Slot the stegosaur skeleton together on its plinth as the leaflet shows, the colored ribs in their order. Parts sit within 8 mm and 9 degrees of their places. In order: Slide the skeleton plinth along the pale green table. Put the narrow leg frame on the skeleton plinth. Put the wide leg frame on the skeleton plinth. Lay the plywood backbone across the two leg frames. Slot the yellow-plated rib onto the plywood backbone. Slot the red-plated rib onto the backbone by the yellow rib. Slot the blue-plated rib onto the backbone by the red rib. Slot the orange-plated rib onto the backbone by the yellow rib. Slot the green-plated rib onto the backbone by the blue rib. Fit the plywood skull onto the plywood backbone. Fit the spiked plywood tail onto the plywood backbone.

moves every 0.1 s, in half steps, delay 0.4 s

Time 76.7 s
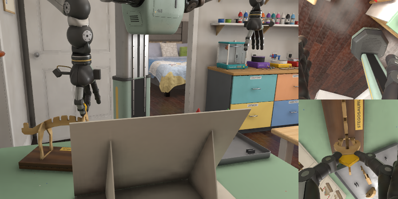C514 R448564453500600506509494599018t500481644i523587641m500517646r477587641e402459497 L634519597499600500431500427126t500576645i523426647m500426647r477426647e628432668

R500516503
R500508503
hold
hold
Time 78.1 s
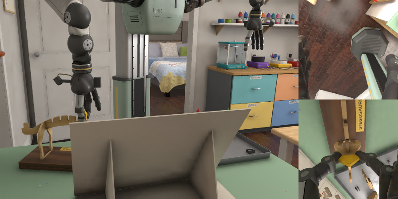C514 R448569453500600506509494599022t500480645i523587641m500519646r477587641e404459495 L634519597499600500431500427126t500576645i523426647m500426647r477426647e628432668

R500468503t500487500i500511492m500513500r500511492
R503466503t500487500i500510492m500512500r500510492
R511472507t500488500i500509493m500511500r500509493
R531478518500498500500t500487500m500512500
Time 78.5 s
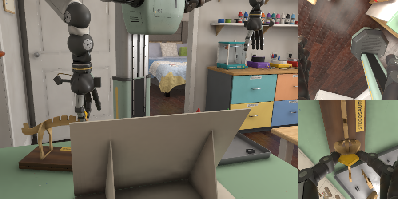C514 R448569454500600506509494599030t500476645i523589640m500523646r477589640e404459495 L634519597499600500431500427126t500576645i523426647m500426647r477426647e628432668

R551480530500496500500t500491500
R570482543500494500500i500503497r500503497
R585484555499492498500
R587486560499490498500i500502498r500502498
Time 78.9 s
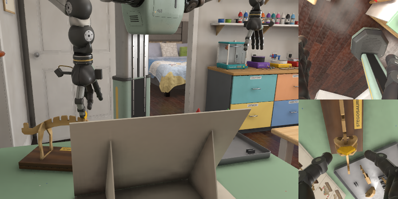C514 R450563455500600506509494599058t500462645i523599633m500537646r477599633e403459496 L634519597499600500431500427126t500576645i523426647m500426647r477426647e628432668

R588490565498488501500i500504497r500504497
R589496566498486501500
R589500563499486498500i500503497r500503497
R589502563499486498500i500501499r500501499e570508444
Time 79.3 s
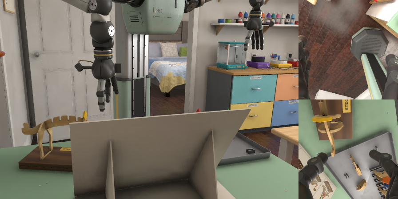C514 R466559464500600505504495600072t500455645i523600632m500544646r477600632e405459493 L634519597499600500431500427126t500576645i523426647m500426647r477426647e628432668

R591506562499484498500e586508441
R591508557499484498500e600506442
R593510555499486498500
R596508553499488498500
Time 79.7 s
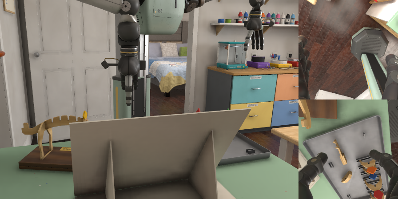C514 R485559478500600503494496600072t500455645i523603629m500544646r477603629e416460484 L634519597499600500431500427126t500576645i523426647m500426647r477426647e628432668

R598510551499488498500
R599508547499490498500e632500471
R597508544500492500500e636492483
R600508542500492500500e631494492
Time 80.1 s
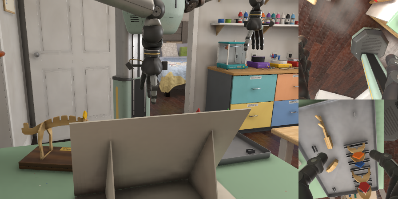C514 R505561490500600502483498598072t500455645i523603629m500544646r477603629e437462472 L634519597499600500431500427126t500576645i523426647m500426647r477426647e628432668

R600508542499492498500
R597508539499494498500
R586508535500496500500e608494520
R567510527e583488519
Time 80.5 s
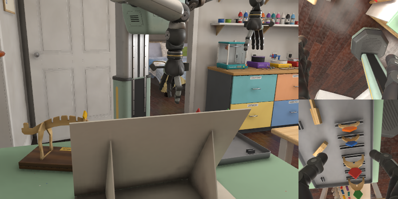C514 R527563500499600502476498597072t500455645i523603629m500544646r477603629e466463465 L634519597499600500431500427126t500576645i523426647m500426647r477426647e628432668

R551510517500498497500e559498518
R523514509e530506511
R505518503e508512504
R497512500
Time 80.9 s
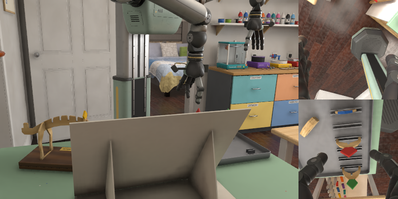C514 R547565508499600501472499596072t500455645i523603629m500544646r477603629e491463468 L634519598499600500431500427126t500576645i523426647m500426647r477426647e628432668

hold
hold
hold
hold
